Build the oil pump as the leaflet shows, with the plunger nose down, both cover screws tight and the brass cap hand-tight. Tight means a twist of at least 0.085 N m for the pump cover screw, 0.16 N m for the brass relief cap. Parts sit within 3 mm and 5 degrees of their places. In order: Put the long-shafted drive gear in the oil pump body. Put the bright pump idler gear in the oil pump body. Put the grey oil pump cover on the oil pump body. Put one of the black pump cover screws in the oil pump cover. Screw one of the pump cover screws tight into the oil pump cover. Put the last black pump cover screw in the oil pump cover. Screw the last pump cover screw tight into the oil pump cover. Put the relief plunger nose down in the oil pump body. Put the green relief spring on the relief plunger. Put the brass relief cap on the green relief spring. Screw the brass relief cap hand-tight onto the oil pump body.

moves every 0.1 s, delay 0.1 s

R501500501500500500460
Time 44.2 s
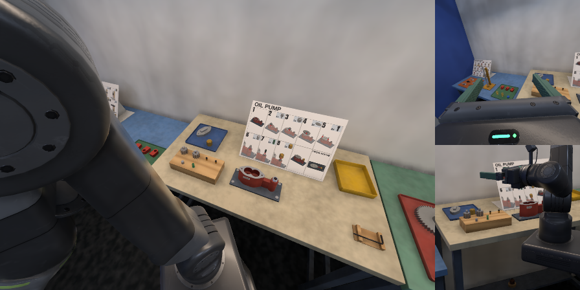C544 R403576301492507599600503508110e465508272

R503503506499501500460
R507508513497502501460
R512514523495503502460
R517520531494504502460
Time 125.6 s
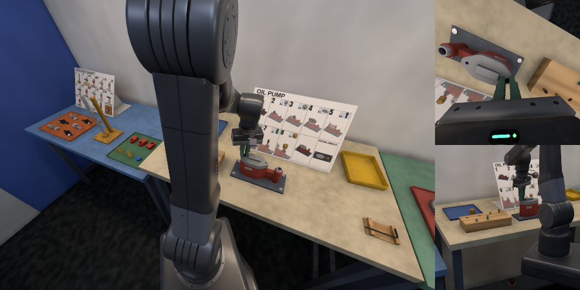C544 R524627366500600500401500511008e488509305

R500500499500556500500
R500500499500556500500
R500500499500556500500
R499500499500556500500
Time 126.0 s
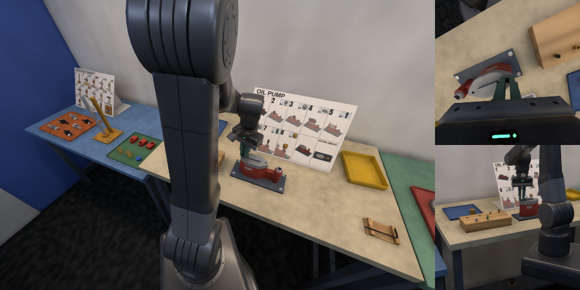C544 R524627366500600500433500574008e488509305

R499500499500555500500
R499500499500555500500
R499500499500556500500
R499500499500556500500
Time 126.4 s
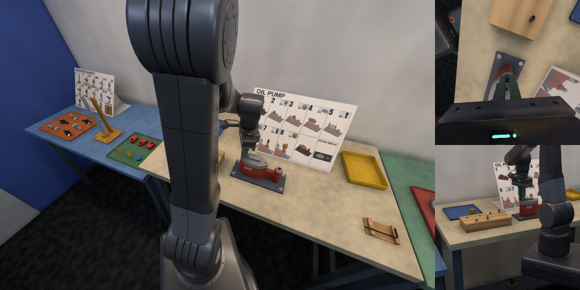C544 R524627366500600500509500600008e488509305

R499500499500556500500
R499500499500556500500
R499500499500556500500
R500500500500555500500
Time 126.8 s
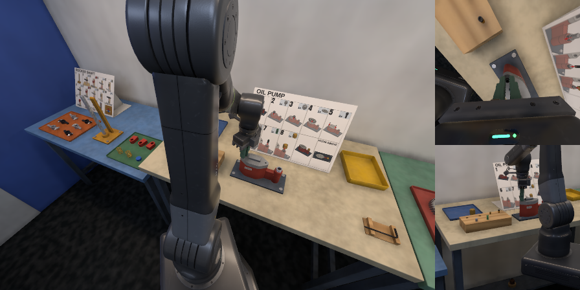C544 R524627366500600500580500560008e488509305

R500500500500552500500
R500500500500533500500
R500500500500512500500
hold
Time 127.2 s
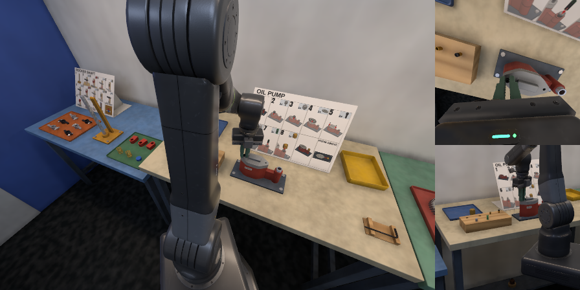C544 R524627366500600500600500494008e489509305

hold
R500500500500500500515
R500500500500500500506
hold
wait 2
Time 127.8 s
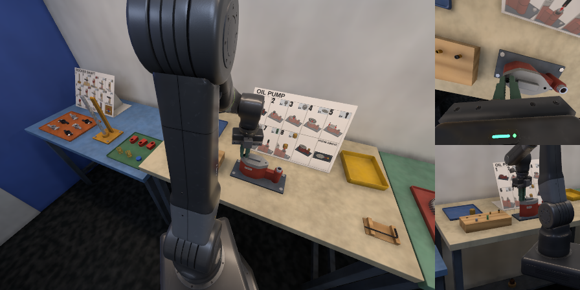C544 R524627366500600500600500493017e489509306

hold
R500499499500496500500
R499499499500477500500
R499499499500456500500
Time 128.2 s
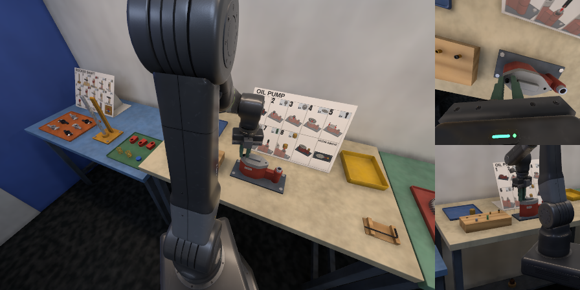C544 R524627366499600500600500496014e488509305

R499500499500446500500
R499500500500444500500
R500500500500444500500
R500500499500444500500
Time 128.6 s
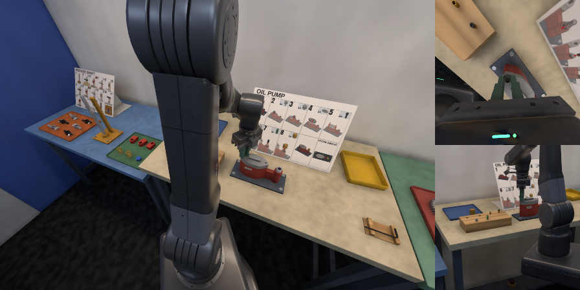C544 R524627366500600500578500563014e488509305

R500499499500445500500
R499499500500445500500
R499500500500444500500
R499500499500444500500
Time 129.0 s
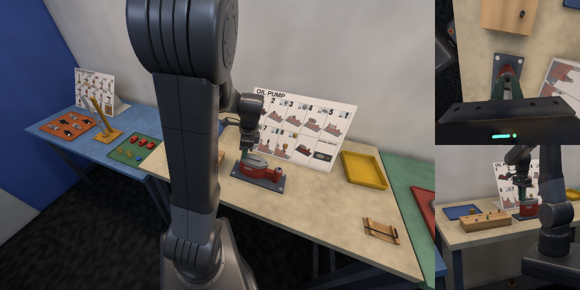C544 R524627366500600500496500600014e488509305

R500500499500444500500
R500499500500444500500
R500499500500444500500
R499500499500444500500
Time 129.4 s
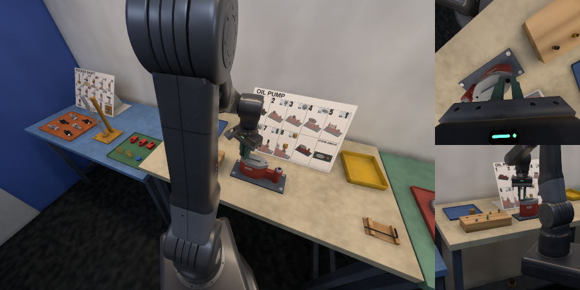C544 R524627366500600500423500564014e488509305

R499500499500445500500
R499500500500445500500
R500499500500444500500
R500499500500444500500
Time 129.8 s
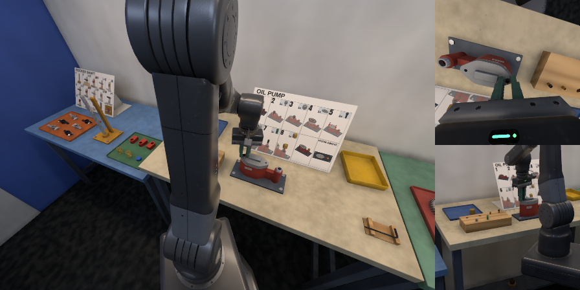C544 R524627366500600500400500497014e488509305

R500500499500444500500
R499500499500444500500
R499500499500444500500
R499499500500445500500
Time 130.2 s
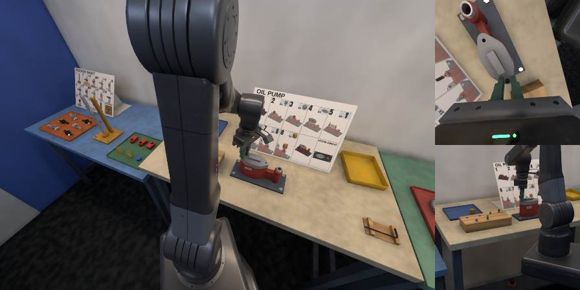C544 R524627366500600500435500424014e488509305

R500500500500445500500
R500500500500444500500
R500499499501444500500
R499499499501444500500
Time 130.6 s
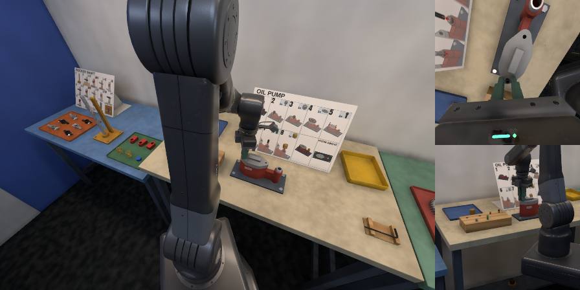C544 R524627366500600500523500403014e488509305

R499500499500444500500
R499500500500448499500
R500500500500468500500
R500499499500488500500
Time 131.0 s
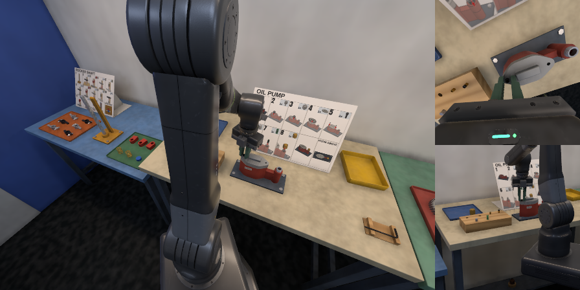C544 R524627366500600500580500441014e488509305

hold
hold
R499500500500501500486
hold
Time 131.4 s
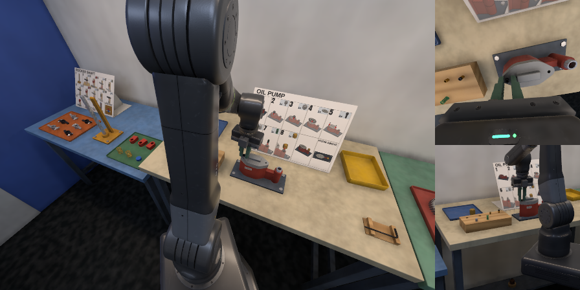C544 R524627366500600500586500450014e488509305

hold
hold
hold
hold
R500500499500503500500
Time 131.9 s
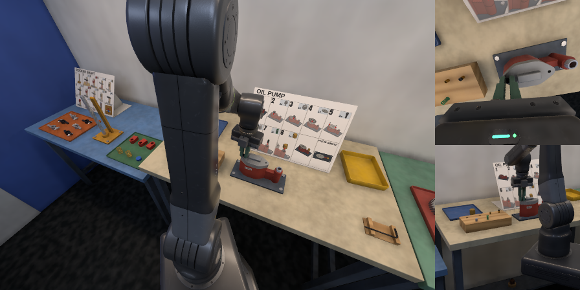C544 R524627366500600500586500449009e488509305

R500500499500523500500
R500500499500544500500
R500500499500554500500
R500500499500555500500
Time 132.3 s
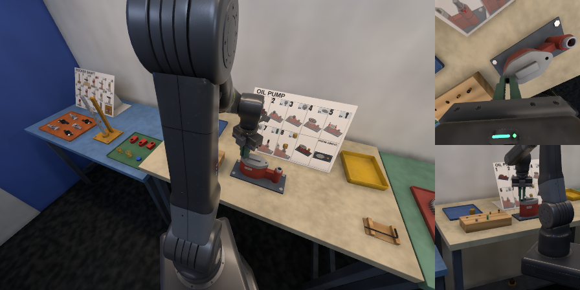C544 R524627366500600500557500418009e489509305

R500500499500555500500
R500500499500556500500
R500500499500556500500
R500500499500556500500
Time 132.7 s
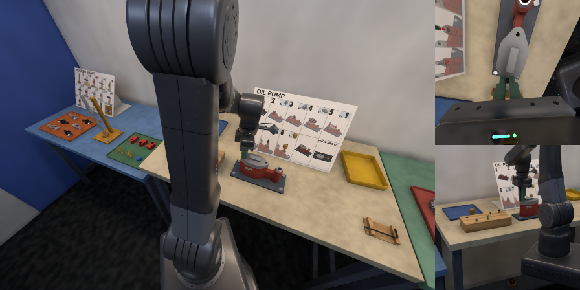C544 R524627366500600500477500403009e489509305

R500500499500556500500
R500500499500556500500
R500500499500555500500
R500500499500555500500
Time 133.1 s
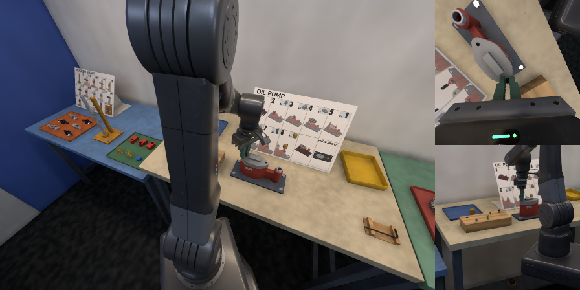C544 R524627366500600500413500451009e489509305

R500500499499556500500
R500500499499556500500
R500500499500556500500
R500500499500556500500
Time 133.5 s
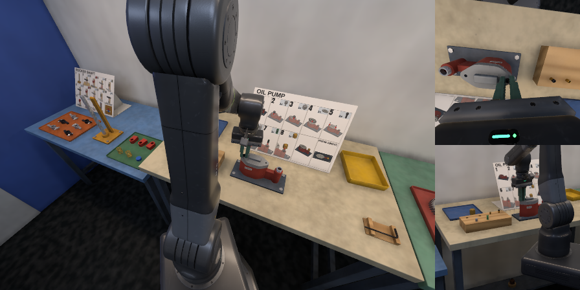C544 R524628366500600500405500531009e489509305

R500500499500556500500
R500500499500555500500
R500500499500555500500
R500500499500556500500
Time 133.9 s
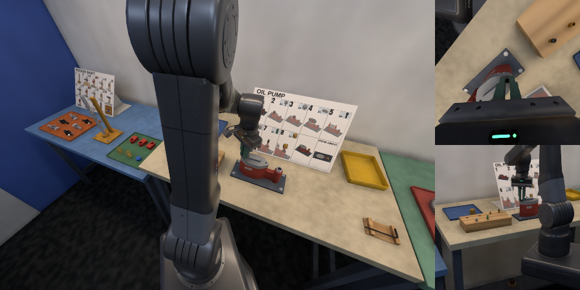C544 R524628366500600500459500591009e489509305

R500500499500556500500
R500500499500556500500
R500500499500556500500
R500500499500556500500
